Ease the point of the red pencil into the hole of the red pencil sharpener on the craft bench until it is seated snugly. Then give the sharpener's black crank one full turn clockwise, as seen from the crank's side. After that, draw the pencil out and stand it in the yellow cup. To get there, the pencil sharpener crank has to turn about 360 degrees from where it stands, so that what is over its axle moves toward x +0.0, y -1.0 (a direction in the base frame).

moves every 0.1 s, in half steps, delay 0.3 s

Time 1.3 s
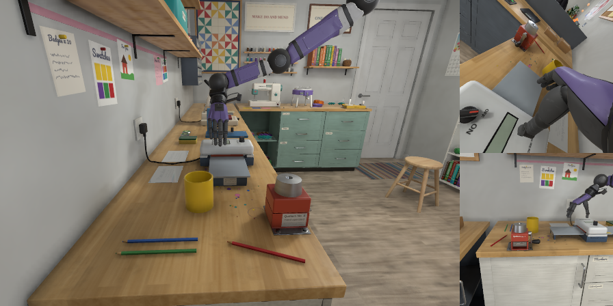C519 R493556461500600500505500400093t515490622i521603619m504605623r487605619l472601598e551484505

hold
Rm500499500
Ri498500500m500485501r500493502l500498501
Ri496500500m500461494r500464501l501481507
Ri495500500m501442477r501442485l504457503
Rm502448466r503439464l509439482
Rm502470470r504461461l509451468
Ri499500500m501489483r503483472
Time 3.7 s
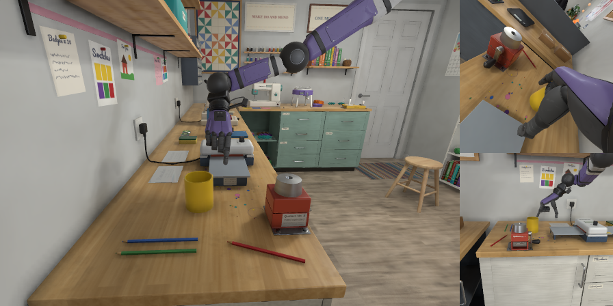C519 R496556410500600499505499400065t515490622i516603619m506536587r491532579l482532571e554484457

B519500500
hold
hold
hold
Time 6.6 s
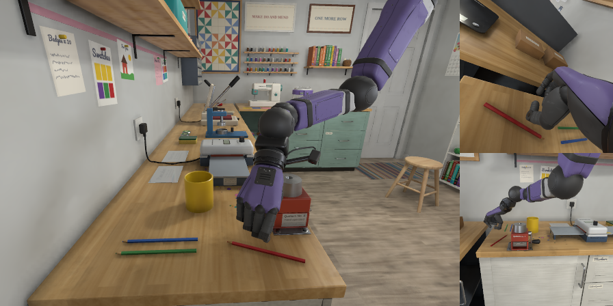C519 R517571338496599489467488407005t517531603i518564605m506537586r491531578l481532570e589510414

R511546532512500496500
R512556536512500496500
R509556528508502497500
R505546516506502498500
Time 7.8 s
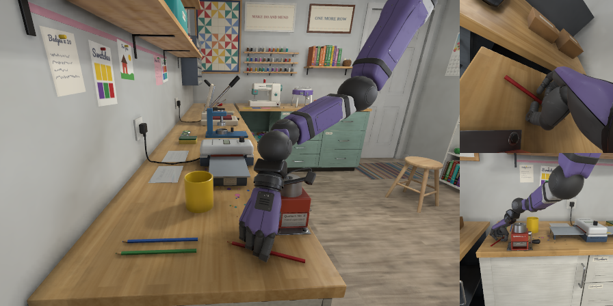C519 R519588346500600498465498406006t517530604i518565604m506536587r491531579l482533570e589510415

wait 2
Ri499502501
R501504502
Rt500504500i500497501
Rt500505500i500496500
R501504502
Rt500503500i500496499
Ri500496500
Rt500502500
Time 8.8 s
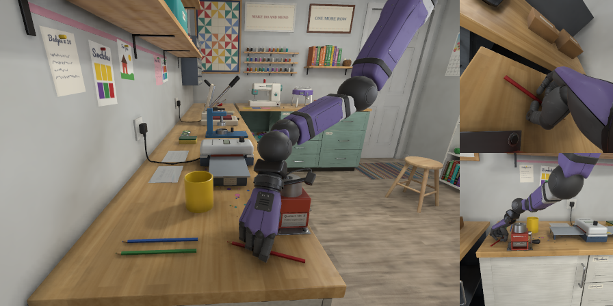C519 R519588346499600498465498406002t517533604i518563604m506536587r491531579l482533570e589510415

R503504500t500502501i500496500
Rt500503500i500496499
R503506500t500503500i500496499
Ri500499500
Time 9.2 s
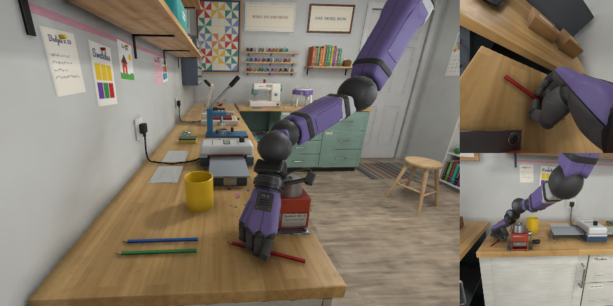C519 R519588346499600498465498406000t517536604i519558604m506536587r491531579l482533570e589510415

Rt501500499i501498499m500500499r500500498l501500500
R501504502t501502498i501497498m500498496r500499496l501499497
Rt501502499l502499496
Rt500503499i500496498m500498496r500499496
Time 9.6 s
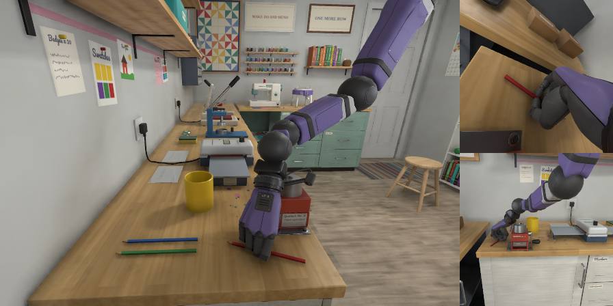C519 R519588346499600498465498406000t517538603i519555603m506536587r491531579l482533570e589510414

Rm500498496r500499496l502499496
Rm500498496r500499496l501499496
Rm500499496r500499496l501499496
Rm500499496r500499496l501500497
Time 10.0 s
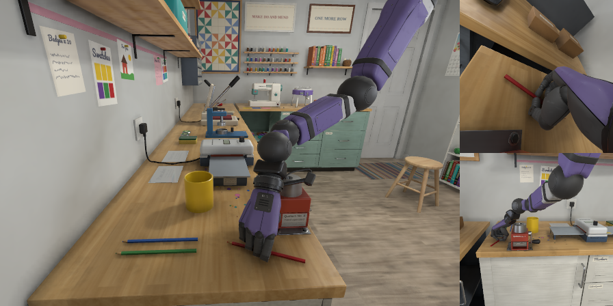C519 R519589347499600498465498406000t518539603i520555602m506534583r492530575l483532567e589510415

Rm500499496r500499496l501500498
R500500500
R500498500m500500497r500500496l500500498
R501494502
R501478502
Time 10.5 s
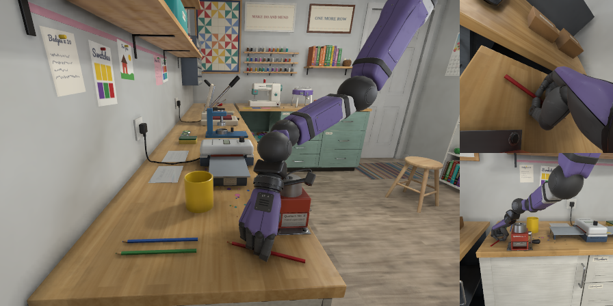C519 R519588347499600498465498406000t518539603i520555602m507532577r492529570l484531561e589510415

R500458500t500503499m500501498r500500497
R496432501493504498500
R494416502486510495500
R489414508476522488500
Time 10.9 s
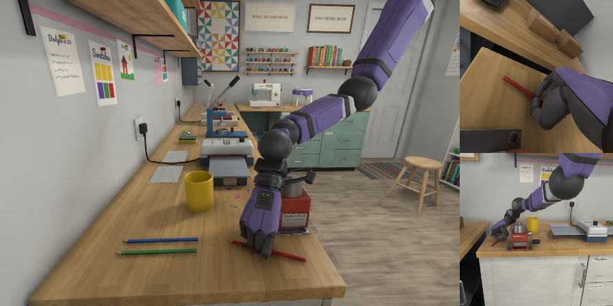C519 R519587347500600499465498406000t518539603i520554602m507532574r492529567l483531559e590511415

R487420510466530481500
R487428517461534477500
R491434519458534476500
R497442520458534476500
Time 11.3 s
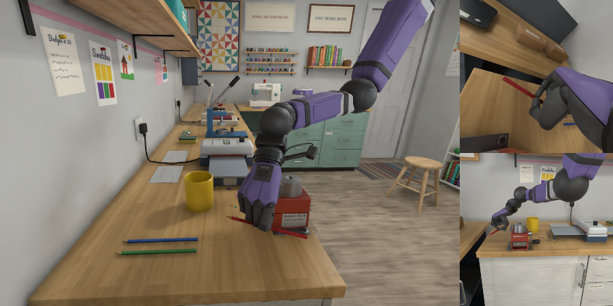C519 R518571347503599489458491410000t517539603i520554603m507533572r492529566l483530558e591512418

R498446521458534476500
R501454522457534479500
R501462524457532479500
R502468526456532478500
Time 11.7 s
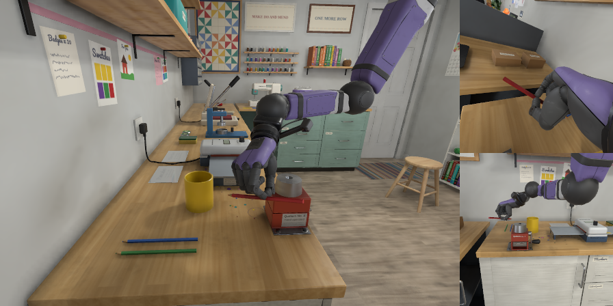C519 R517556350512591459436476427000t517539603i520554603m507533572r492529566l483530558e594514424

R497468527455530479500
R503468530455528479500
R505468534455528476500
R510470537454526474500
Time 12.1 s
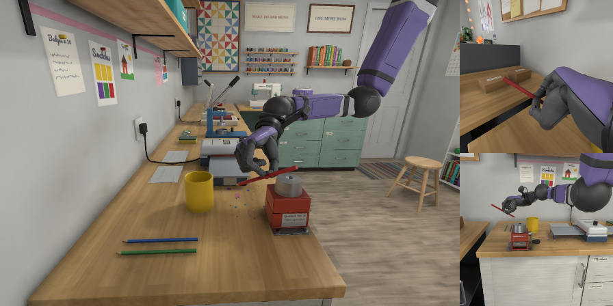C519 R517547354512572431417469453000t517539603i520554602m507533572r492529566l483530558e603518429

R515472541454526474500
R520472547455526473500
R527474550455524473500t501504498r500501498
R529476553457524475500
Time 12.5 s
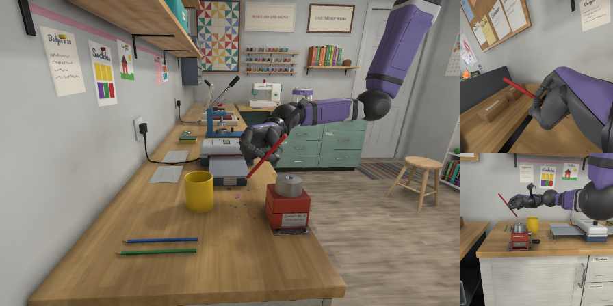C519 R518539360506544410406473481000t517539603i520554602m507533572r492529566l483530558e614520431

R531478552462524476500
R527484540473518483500
R516490525482512489500
R507494512
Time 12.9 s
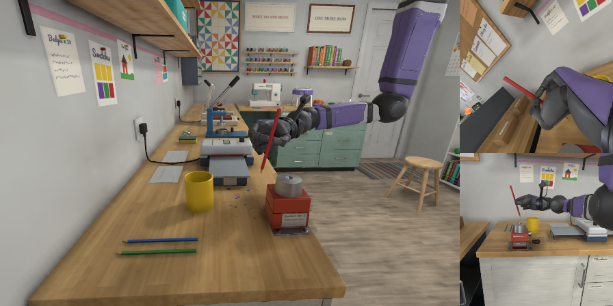C519 R522532370494514401401489504000t518539603i520554603m507533572r492529566l483531558e628521432

R504498502496502498500
hold
hold
hold
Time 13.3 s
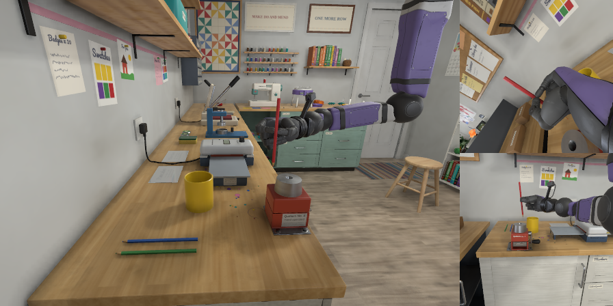C519 R526529376486500401401500514000t518539603i520554603m507533572r492529566l483531558e638521431

hold
R507504500498500501500
R514508499
R523512498496500501500
R528514497493500500500
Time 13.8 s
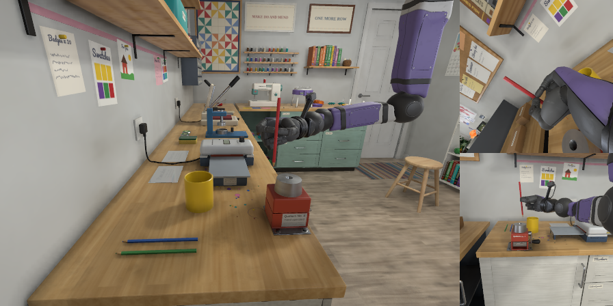C519 R526529376485499401401500515000t518539603i520554603m507533572r492529566l483531558e638521431

R532514496491500502500
R529514496493500500500
R525512497494500502500
R519510499496500501500
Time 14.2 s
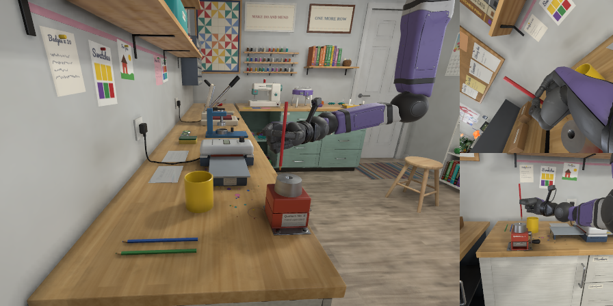C519 R531531375485496401401500515000t518539603i520554603m507533572r492529566l483531558e641521431

R512506499
hold
hold
hold
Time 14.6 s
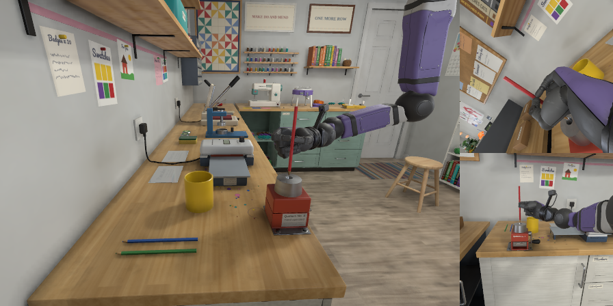C519 R536534375485492401401500515000t518539603i520554603m507533572r492529566l483531558e645520431

hold
R497502500
hold
R499504498
R500506500
R500508500
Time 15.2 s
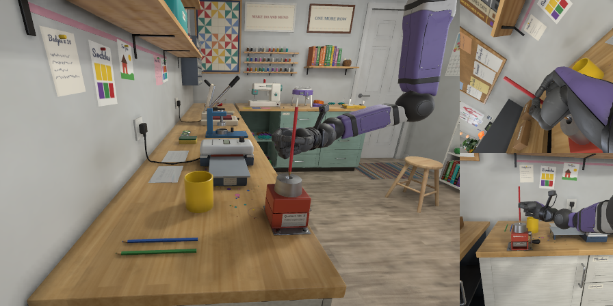C519 R536534375485492401401500515000t518539603i520554603m507533572r492529566l483531558e645520431

R500508500
R500508500
R500506500
R500502500
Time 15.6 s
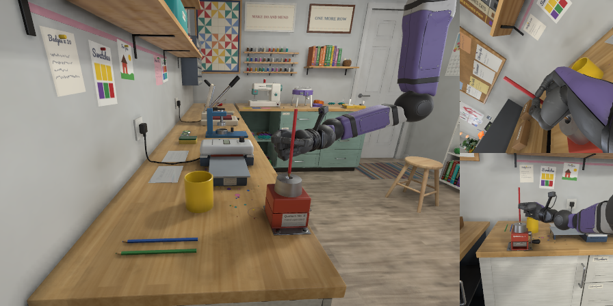C519 R536535375485492401401500515000t518539603i520554603m507533572r492529566l483531558e645520431

hold
hold
R500510500
R500520500
R500528500
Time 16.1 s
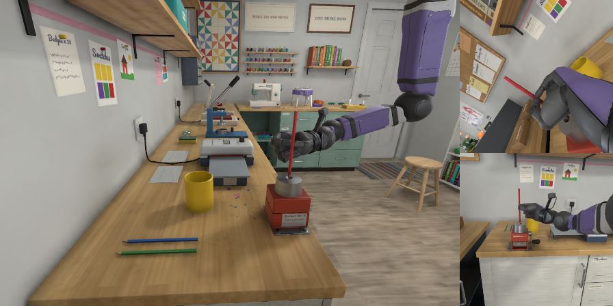C519 R536536374485492401401500515000t518539603i520554603m507533572r492529566l483531558e644520431

R500530500
R500524500
R500518500
R500514500
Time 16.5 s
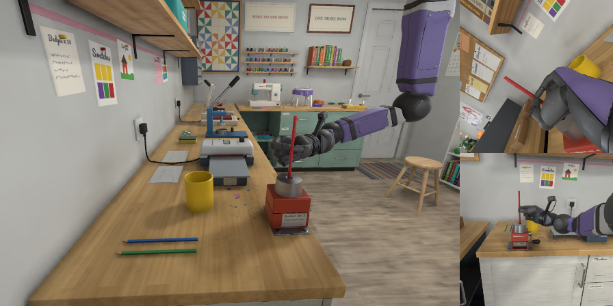C519 R536540374485492401401500515000t518539603i520554603m507533572r492529566l483531558e643521431

R500510500t500504497i501497499
hold
R502504499500500500500
hold
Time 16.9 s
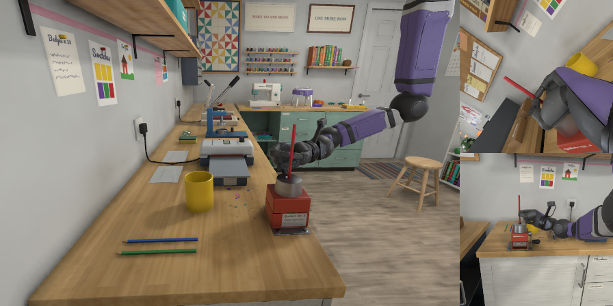C519 R536544375485491401401500515000t518539603i520554603m507533572r492529566l483530558e641521431

hold
R500500500500500500500
hold
hold
hold
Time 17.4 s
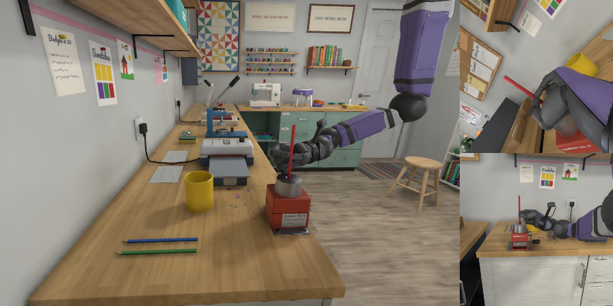C519 R536544375485492401401499515000t518539603i520554603m507533572r492529566l483531558e641521431

Rt500504498i500498499
Rt500502499i500499500r500500499
Rt500499500i500501500r500500501l501500500
Rt500498501i500502501r499500500l501500500
Rt500496500i500503500r500500499l499500500
Rt500495500i500504501r500500499l499500500
Rt500490500i499511502m500501506r500500503l499501504
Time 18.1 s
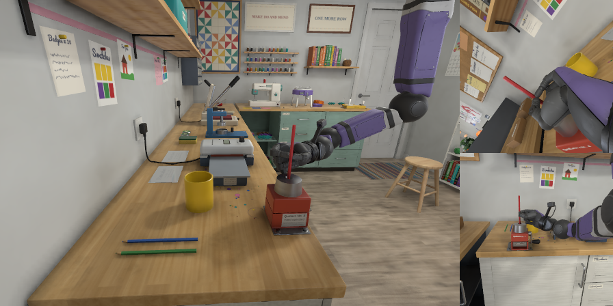C519 R536544375485492401401499515000t518539604i520554603m507533572r493529566l483530558e641521431

Rt499490500i498515502m500502510r499501505l500501507
Rt499491501i497512501m500502511r499501505l500502512
Ri498507500m500502507l500502511
Rm500501505r500501503l499503509
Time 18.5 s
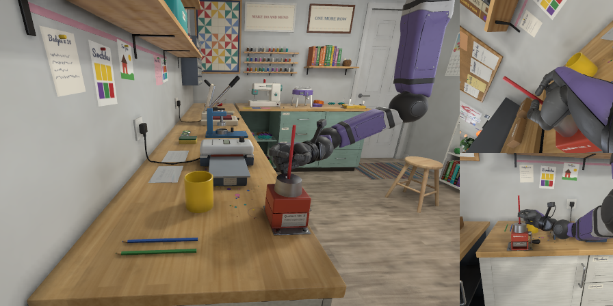C519 R536544375485492401401499515000t518533604i520560604m507533574r493529566l482531558e641521431

Rt500499500r500501503l500503508
Rm499501502r499501503l500503507
Rr499500502l501502505
Rr500500502
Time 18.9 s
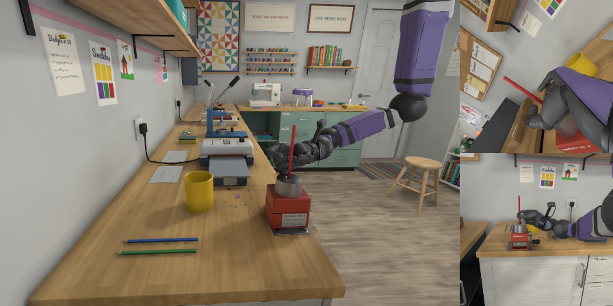C519 R536544375485492401401499515015t517524605i517572605m507535585r492531573l481532570e641521431

Rl501501503
hold
R502500503l502501501
R504500512
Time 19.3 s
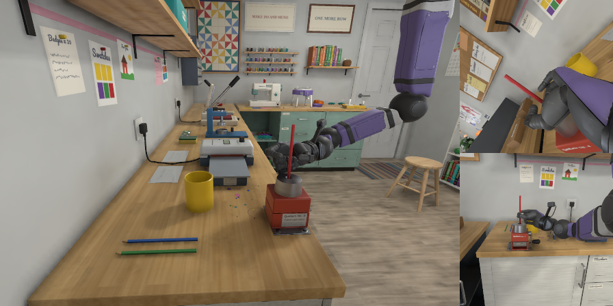C519 R536544375485492401401499515016t517523604i517573605m506536586r491532577l481534575e641521431

R505496531l502500499
R506494548503500500500l501499498
R500508557518502504500l501499495
R493532555538504507500
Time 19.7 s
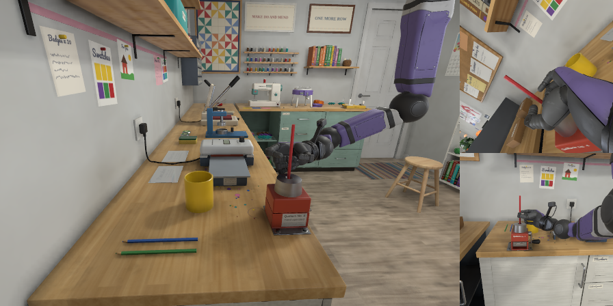C519 R536544376485492401401499515016t517523604i517573605m506536586r492532579l481535577e641521431

R486548552549508509500r499500500l501499496
R484554552553510508500
R481558551555512507500
R476558552554510505500
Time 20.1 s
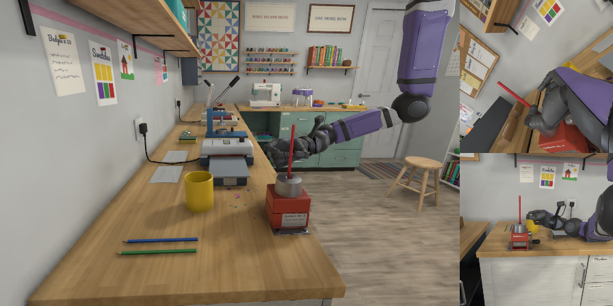C519 R536545385484500401401497516016t517523604i517573605m506536586r492531578l481534574e641521428

R476558548551508505500
R474554546550504503500
R482544533538502501500
R487528522526500501500
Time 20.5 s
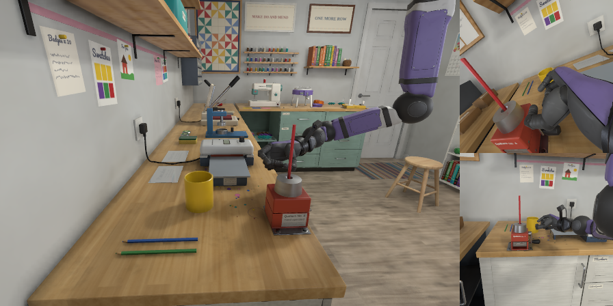C519 R533558396476536410403485520016t517523604i517573605m506536586r491531578l481533571e641521427

R493516510514500499500
hold
hold
hold
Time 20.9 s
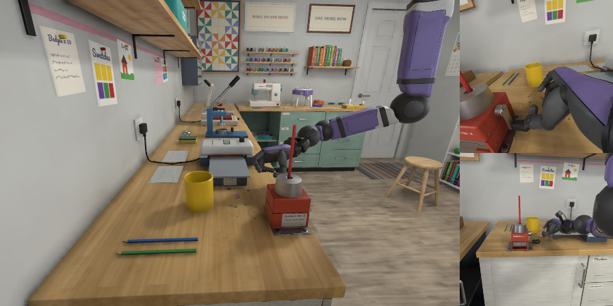C519 R528570405473562426404477516016t517523604i517573605m506536586r491531578l481533571e639521428

Rt502501500i499501501m500500501
Rt521511503i499514506m500504510r500501503
Rt541529499i499534506m498538534r498515525l499504509
Rt547547487i504555493m497585529r492561540l489529529
Rt530558473i510552482m499601502r492596519l479566524
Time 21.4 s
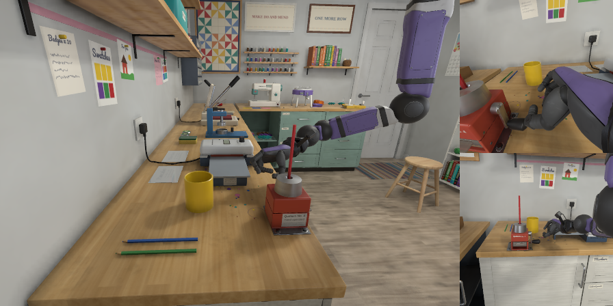C519 R527571406473564428404477515016t517524604i517573606m506536587r491531578l481533571e639521428

Rt500556469i508533483m501572484r494592490l480574505
Rt490537476i507514489l485557486
Rt489517490i502502498l495523488
Rt496498503i497484514m500489508r500501499l500507495
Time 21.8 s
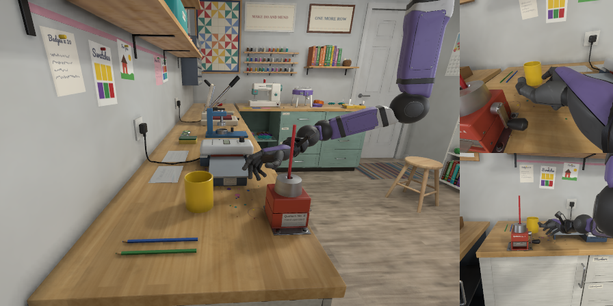C519 R527571406473564428404477515037t569567596i520626604m503612622r485585619l472560600e639521428

Rt494481513i491455527m499451519r501473518l502489507
Rt484466514i493426524m500416505r504422517l509456514
Rt472456505i497429511m502410474r507403487l517428497
Rt470460494i499457500r508423465l518434478
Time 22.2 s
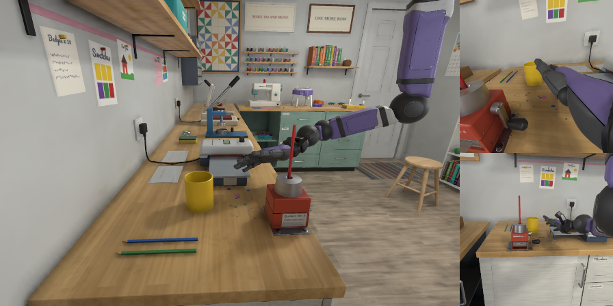C519 R527571406473564428404477515021t560602575i525635598m505641606r483639596l458614588e639521428

Rt480476492i499483497m502478479r505464465l519462471
Rt490488496i500497499m501494492l510489483
Ri500498500m500497495r500498493l502496493
R500502497t497497499i501496499m500498495r500499497l501499497
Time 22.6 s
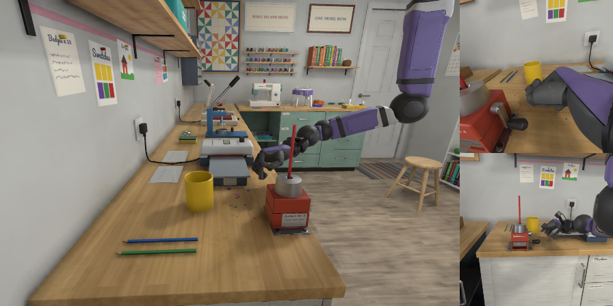C519 R527571406473564428404477515000t534559585i518557621m505543598r489541596l471544591e639521428

R501506494l501499497
R500516487
R500528480500502503500t499499499
R502536476i500499500l500500499
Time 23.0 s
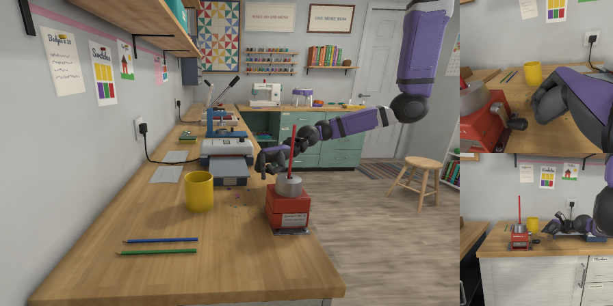C519 R527571406473564428404477515000t523547581i517553620m506536588r491532578l480532573e639521428

R512538479501500502500
R522534486
R537526493
R549516499499500498500
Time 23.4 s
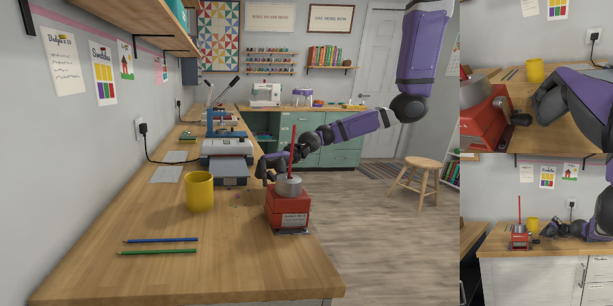C519 R527576402472563428404476516000t522545580i518550619m506537587r491531578l481532571e640521429

R552506504494500499500
R551498505493500500500
R550486503490500500500
R546476501487500500500i500498499
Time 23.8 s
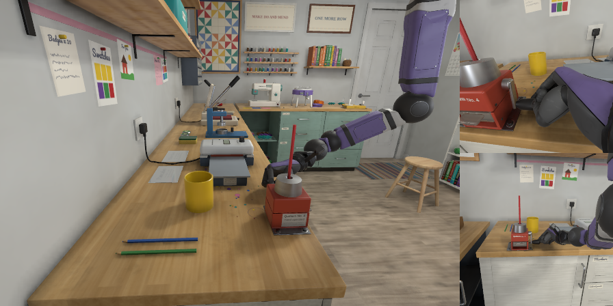C519 R534581400472563428404476516000t522545580i518551620m506537587r491531578l480532571e643520427

R538468501484500499500
R528460501484500499500i500497499
R518454501486500498500
R506452501487500500500i500496499
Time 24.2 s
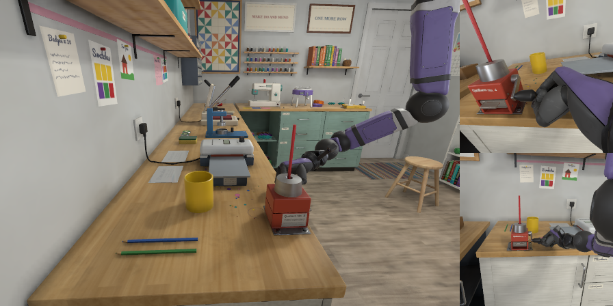C519 R544579401472559424404477518000t522545580i518551620m506537587r491531578l480532571e649519422

R493450500487500500500i500498499
R483452500490500500500i499500500
R473456497492498499500i500501500
R464464499
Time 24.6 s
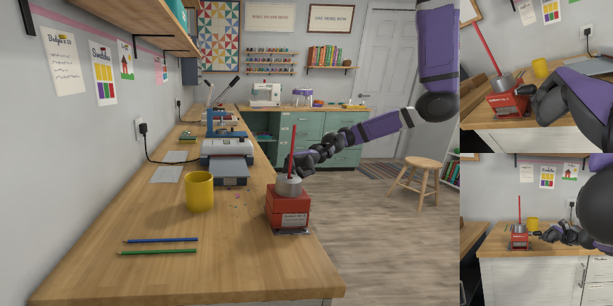C519 R548569401472551419404480520000t522545580i518548619m506537587r491531578l480532571e651518417

R454472499i500501500
R452480498
R449490498501502502500i499502500
R449502498506502501500
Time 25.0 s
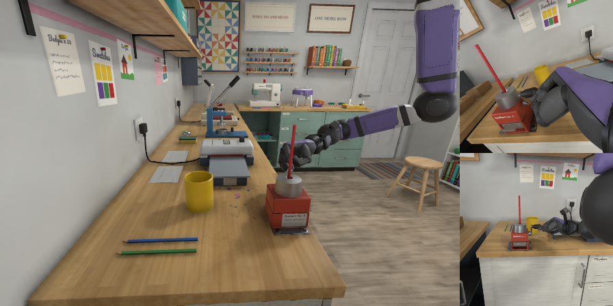C519 R544560401473546415404482521000t522545580i518548619m506537587r491531578l480532571e650518419

R450512497510500500500
R453522497513500500500
R460532497514500502500
R470538497514500502500
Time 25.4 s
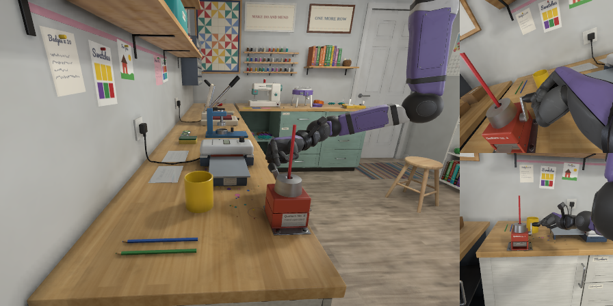C519 R533558400472547416404481521000t522545580i518549619m506537587r491531578l480532571e645520425

R480544497514500502500
R492548499514500499500
R502550499513502500500
R513548500513502500500
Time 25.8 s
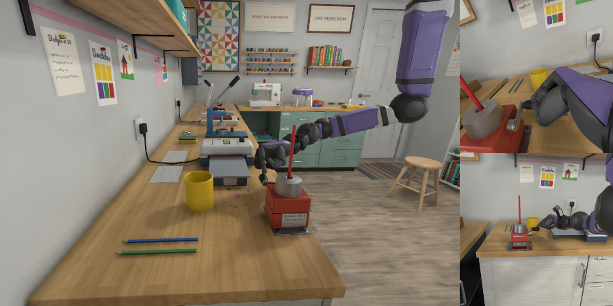C519 R525564400472554421404478519000t522545580i518550619m506537587r491531578l480532571e639521429

R526546501510500500500
R531538502507500500500
R534528502
R532518503
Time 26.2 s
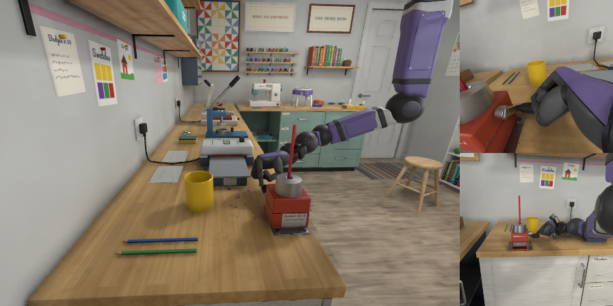C519 R524574400471561426404476517000t522545580i518550619m506537587r491531578l480532571e638521430

R523504508
R512488516
R501468529
R495460534i500499500
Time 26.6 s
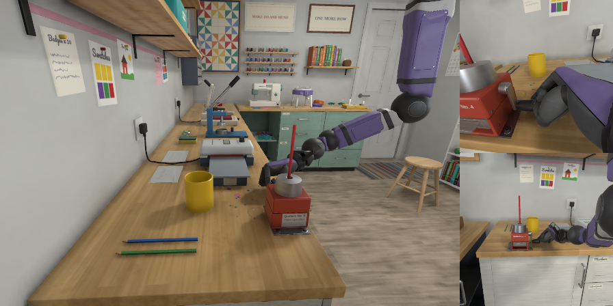C519 R531581400471564428404475516000t522545580i518551619m506537587r491531578l480532571e641521428

R494466529
R497478517
hold
R500498500
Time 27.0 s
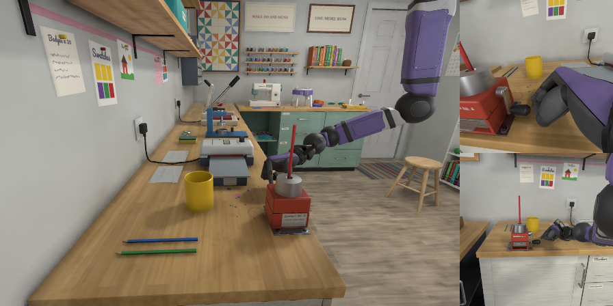C519 R532576405471564428404475516000t522545580i518550619m506537587r491531578l480532571e643521426

hold
hold
Rt499500501i500501500
Rt499498511i499512503
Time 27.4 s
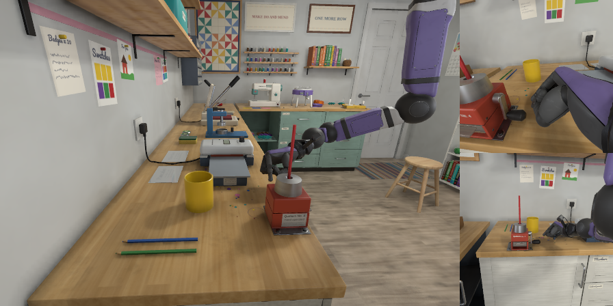C519 R532573408472564428404476516000t522545580i518550619m506537587r491531578l480532571e642521426

Rt496484532i497531504
Rt495464539i498545500l501500500
Rt495453530i499541496
Rt497457513l502501500
Rt498476502
